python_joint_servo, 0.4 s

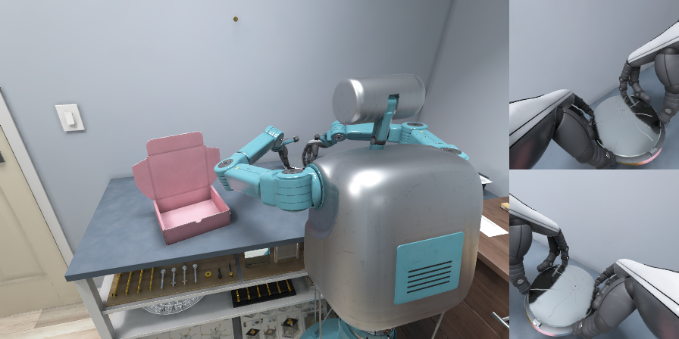R joints 102 31 -90 95 57 -58 83, 639 -51 53, 0 36 -93, 100 -3 -1, 47, tips 14 3 124, 14 91 125, 6 40 110. L joints 87 28 -68 89 58 -63 55, 649 50 53, -6 -35 -93, -99 17 0, 47, tips 14 -3 125, 15 -90 125, 5 -40 109. Torso joints 163. Base. Camera -435 484 644, 85 -22 -48, -25 -97 -1
right.servo_j([1.778, 0.540, -1.577, 1.665, 0.986, -1.017, 1.448])
right.gripper.move(0.047)
right.move_thumb(0.014, 0.003, 0.124)
right.move_index(0.014, 0.091, 0.125)
right.move_middle(0.006, 0.040, 0.110)
left.servo_j([1.516, 0.495, -1.189, 1.552, 1.007, -1.095, 0.958])
left.gripper.move(0.047)
left.move_thumb(0.014, -0.003, 0.125)
left.move_index(0.015, -0.090, 0.125)
left.move_middle(0.005, -0.040, 0.109)
torso.move(0.163)
base.move(0.000, 0.000, 0.000)

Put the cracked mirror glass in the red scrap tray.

right.servo_j([1.781, 0.526, -1.573, 1.659, 0.987, -1.023, 1.452])
right.gripper.move(0.046)
right.move_thumb(0.015, 0.004, 0.124)
right.move_index(0.015, 0.090, 0.125)
right.move_middle(0.006, 0.040, 0.109)
left.servo_j([1.519, 0.486, -1.188, 1.552, 1.004, -1.101, 0.966])
left.move_thumb(0.015, -0.003, 0.125)
left.move_middle(0.005, -0.039, 0.109)
